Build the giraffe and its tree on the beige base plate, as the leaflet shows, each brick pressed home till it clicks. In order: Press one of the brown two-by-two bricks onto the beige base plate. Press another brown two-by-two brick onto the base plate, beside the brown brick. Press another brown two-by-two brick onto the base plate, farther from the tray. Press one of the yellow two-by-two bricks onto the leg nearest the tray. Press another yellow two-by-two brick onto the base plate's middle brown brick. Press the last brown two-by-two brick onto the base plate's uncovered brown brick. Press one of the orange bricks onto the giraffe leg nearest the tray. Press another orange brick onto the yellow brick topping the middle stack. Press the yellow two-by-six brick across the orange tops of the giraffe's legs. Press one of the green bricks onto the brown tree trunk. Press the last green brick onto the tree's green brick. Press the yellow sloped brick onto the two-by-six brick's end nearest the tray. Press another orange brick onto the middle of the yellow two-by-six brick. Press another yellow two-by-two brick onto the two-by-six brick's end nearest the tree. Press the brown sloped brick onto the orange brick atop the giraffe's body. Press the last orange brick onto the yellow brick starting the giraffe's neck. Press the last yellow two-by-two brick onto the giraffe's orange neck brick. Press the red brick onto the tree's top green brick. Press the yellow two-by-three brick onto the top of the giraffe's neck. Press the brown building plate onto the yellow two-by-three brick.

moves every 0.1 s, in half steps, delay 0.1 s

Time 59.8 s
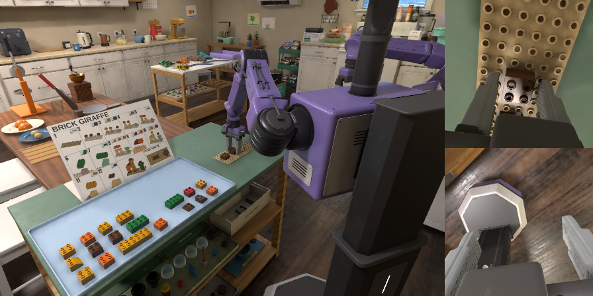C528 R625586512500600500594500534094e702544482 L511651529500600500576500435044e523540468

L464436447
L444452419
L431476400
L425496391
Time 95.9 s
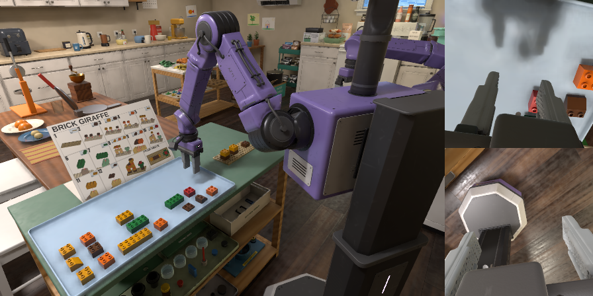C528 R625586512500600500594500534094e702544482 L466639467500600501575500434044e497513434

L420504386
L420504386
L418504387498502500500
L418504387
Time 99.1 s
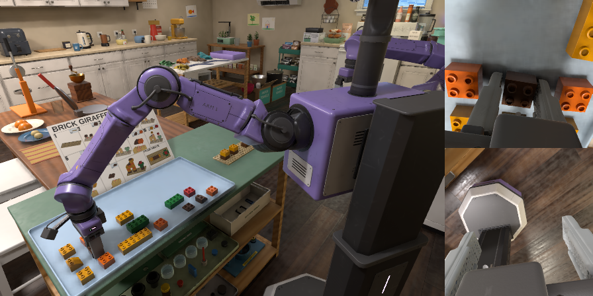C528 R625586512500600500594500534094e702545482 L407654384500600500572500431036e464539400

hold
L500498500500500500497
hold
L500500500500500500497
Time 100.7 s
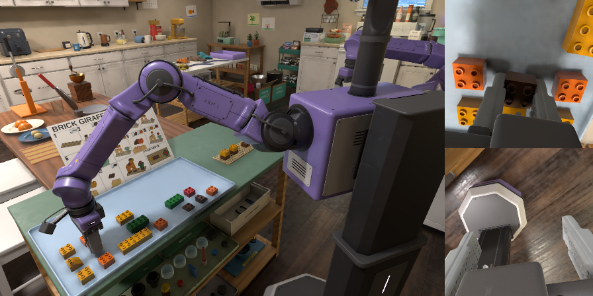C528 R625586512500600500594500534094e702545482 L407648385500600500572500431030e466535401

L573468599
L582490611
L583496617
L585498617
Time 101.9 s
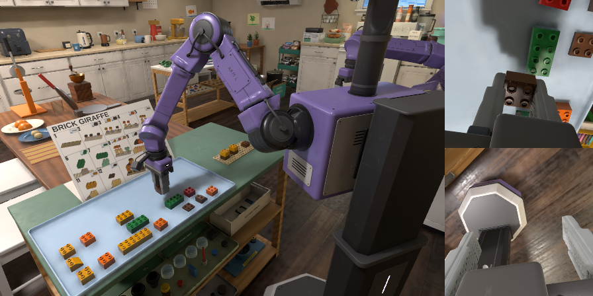C528 R625586512500600500594500534094e702544482 L447639439500600499574500433030e494515433

L583496615e569500553
L585496615e571504550
L585496615e572506548
L583496617e573510545
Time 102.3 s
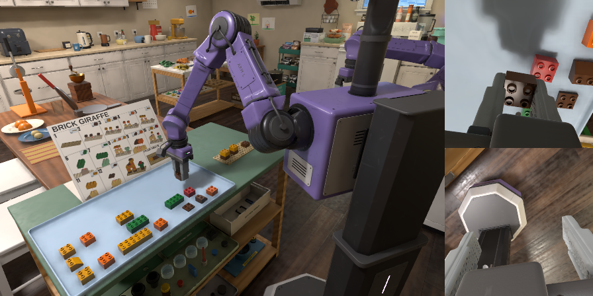C528 R625586512500600500594500534094e702544482 L461639458499600499574500433030e506514443

L583496617501498498500e573516543
L583496617
L583496615
L585496615e548518525
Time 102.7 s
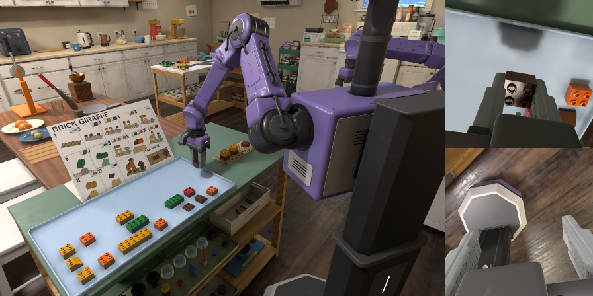C528 R625586512500600500594500534094e702544482 L476638478500600500575500434030e520517451

L583496615e528516520
L583496617502498500500e510516516
L583498615e501520518
L583498615e495526522
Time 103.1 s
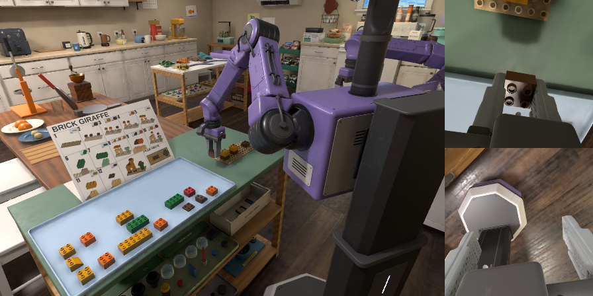C528 R625586512500600500594500534094e702544482 L490638498500600499575500434030e526520455

L583498615e490532527
L583498615e489540532
L583500615e495550536
L582500613502498500500e494560541
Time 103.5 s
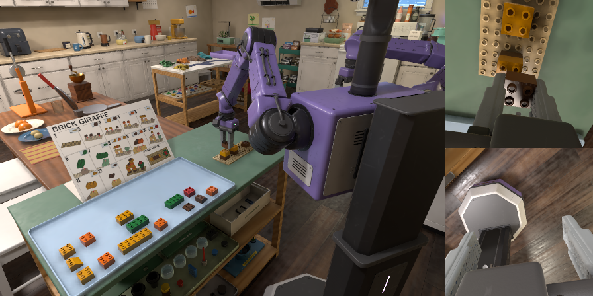C528 R625586512500600500594500534094e702544482 L504637518500600500575500434030e526525460

L582502613e496570542
L579506610e497582544
L573512599e501590543
L554522575e499584535
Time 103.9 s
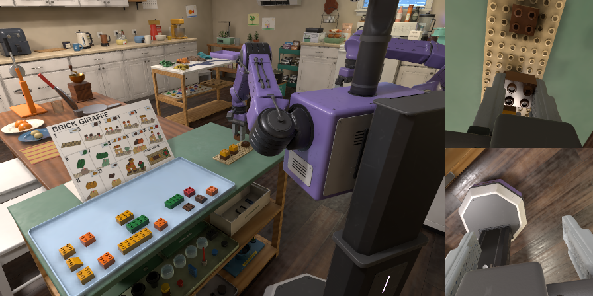C528 R625586512500600500594500534094e702544482 L519638537500600500576500435030e525537467

L533528547e498566525
L514524521
hold
hold
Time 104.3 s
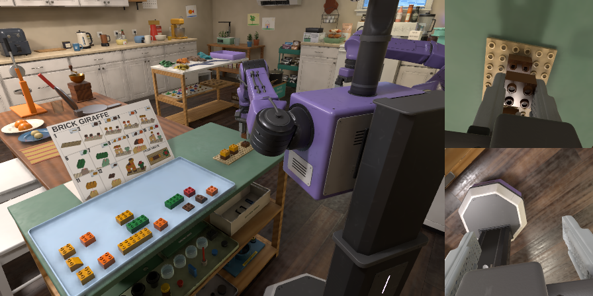C528 R625586512500600500594500534094e702544482 L526642547500600500576500435030e525550472

hold
hold
hold
hold
hold
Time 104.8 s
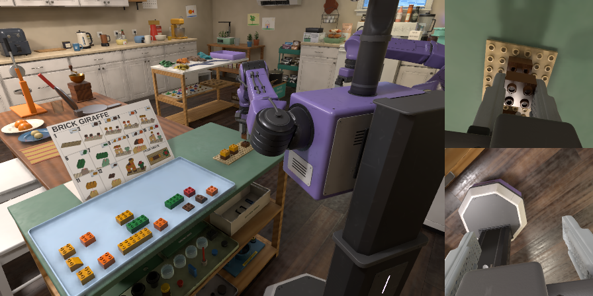C528 R625586512500600500594500534094e702544482 L526642547500600500576500435030e525550472

hold
L500510500
L500520500
L500526500
L500524500
L500518500
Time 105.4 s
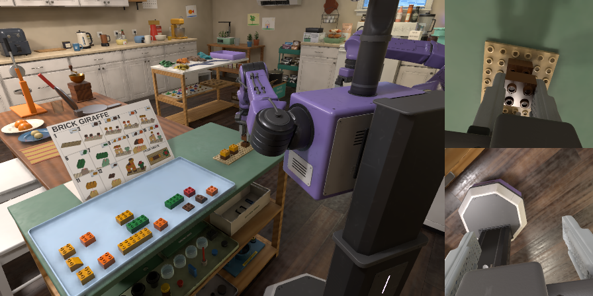C528 R625586512500600500594500534094e702544482 L526645547500600500576500435030e525551472

L500514498
L500510500
L500510500
L500510500
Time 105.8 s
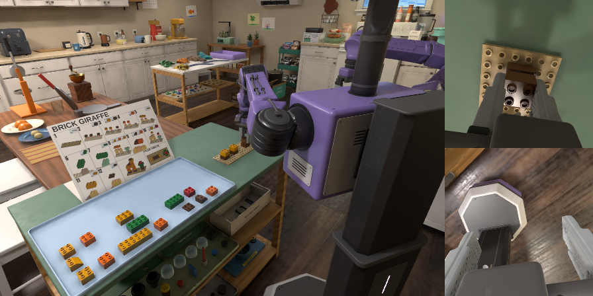C528 R625586512500600500594500534094e702544482 L526647547500600500576500435030e525553473

L500514500
L500518500498500500500
L500524500
hold
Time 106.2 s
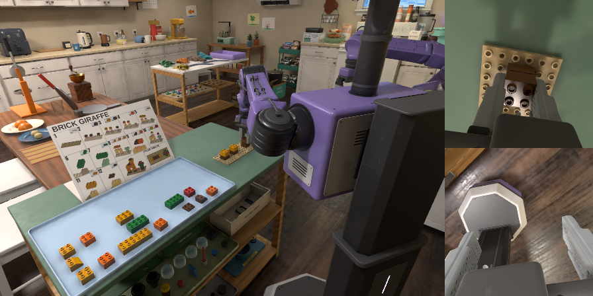C528 R625586512500600500594500534094e702544482 L526648547500600501576500435030e525554473

hold
hold
hold
L500510500
L500502500500500500514
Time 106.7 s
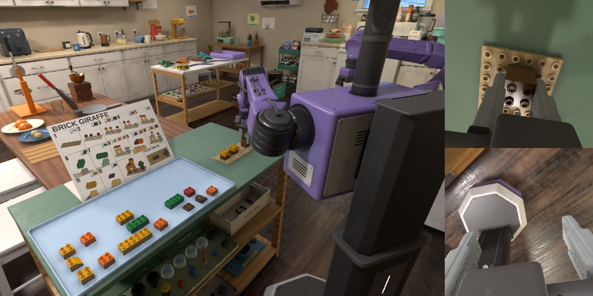C528 R625586512500600501594500534094e702544482 L526648547500600500576500435030e525555473

L500500500
hold
hold
hold
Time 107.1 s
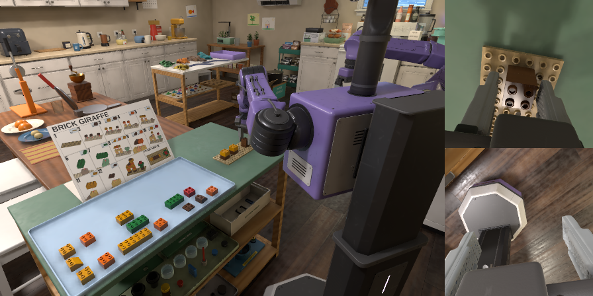C528 R625586512500600500594500534094e702544482 L526649548500600500576500435044e525554473

hold
hold
L500480498
L498460492
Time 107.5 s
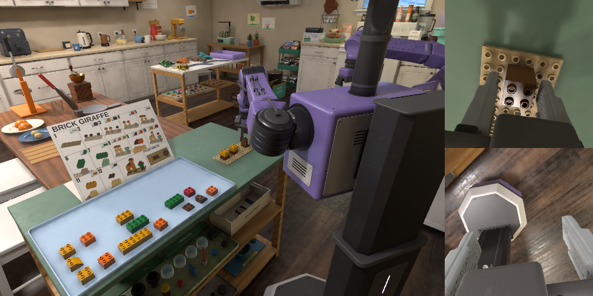C528 R625586512500600500594500534094e702544482 L526648547500600500576500435044e525554473

L489440472
L477438444
L463454412
L454476390
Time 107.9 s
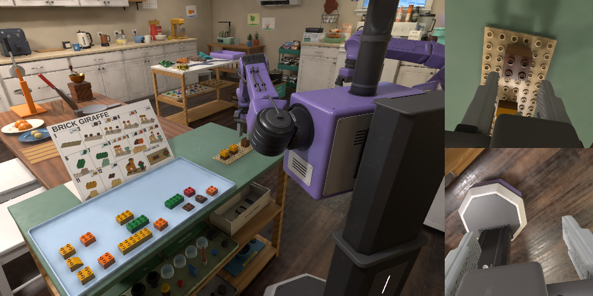C528 R625586512500600500594500534094e702544482 L524639542500600501576501435044e524544470

L450496376498498499500
L449502373
L449504373
L449504373
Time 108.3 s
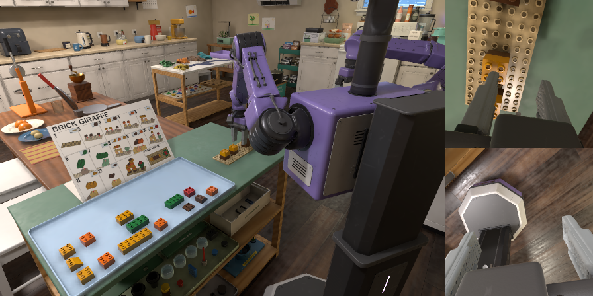C528 R625586512500600500594500534094e702544482 L516638522500600501577500436044e519528461

L449506373498500500500
L449506373
L447508373498498500500
L447508373
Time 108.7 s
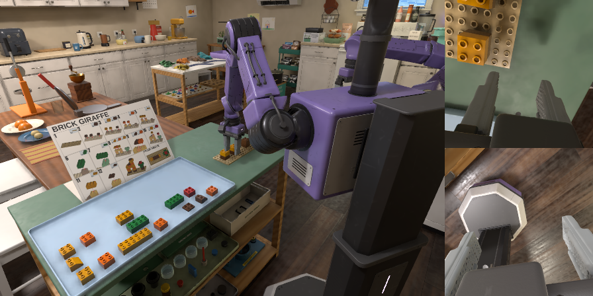C528 R625586512500600500594500534094e702544482 L507638500500600501577500436044e514518450

L446510376
L444510376
L444510378
L444510378
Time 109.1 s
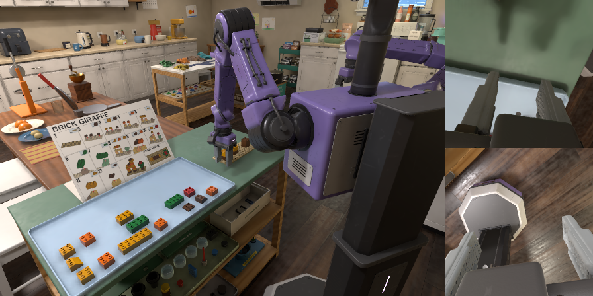C528 R625586512500600500594500534094e702544482 L498640479500600501577500437044e508512440

L453508380
L460508384
L470506405
L478506429
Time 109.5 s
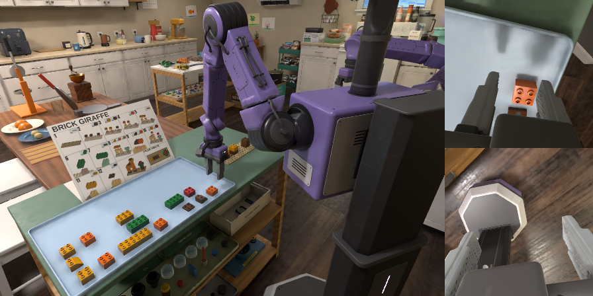C528 R625586512500600500594500534094e702544482 L490641459501600501577500437044e502509430

L488502462
L496502483498498500500
hold
hold
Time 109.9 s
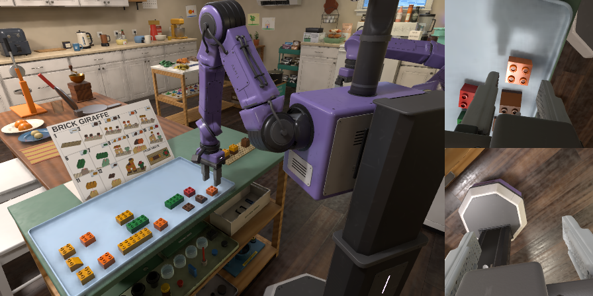C528 R625586512500600500594500534094e702544482 L488642452501600500578500437044e500508426

hold
L498512500500500502497
L498526500500500502496
L498544499500500500497
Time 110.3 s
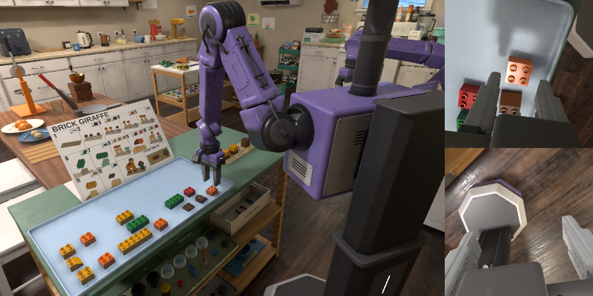C528 R625586512500600500594500534094e702544482 L488643452500600500578500437040e500508427

L500552500500500500500
L500550500
L500540500
L500524500
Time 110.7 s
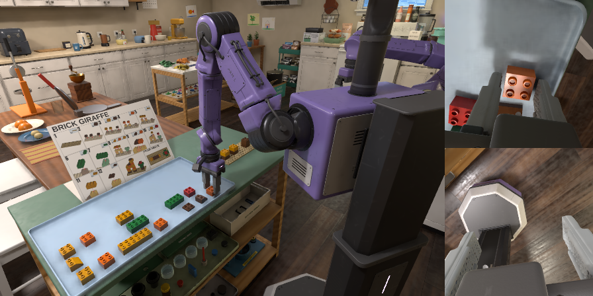C528 R625586512500600500594500534094e702544482 L488651452500600500578500437038e497514435

hold
hold
L500500500500500500497
L500500500500500500496
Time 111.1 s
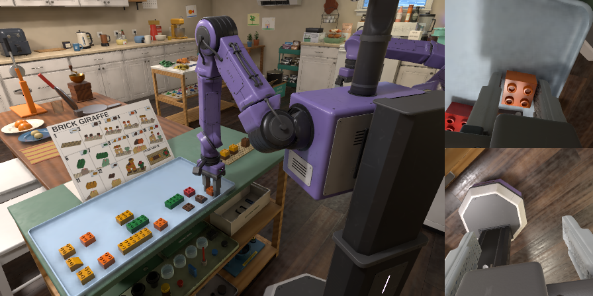C528 R625586512500600500594500534094e702544482 L488654452500600500578500437037e496516438

hold
L500500500500500500497
hold
L500500498500500500497
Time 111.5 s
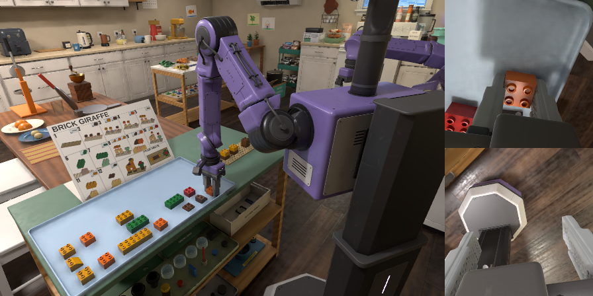C528 R625586512500600500594500534094e702544482 L488654452500600500578500437031e496516438

hold
hold
L500500500500500500496
L500500500500500500508
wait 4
L500480500500500500490
L499456504
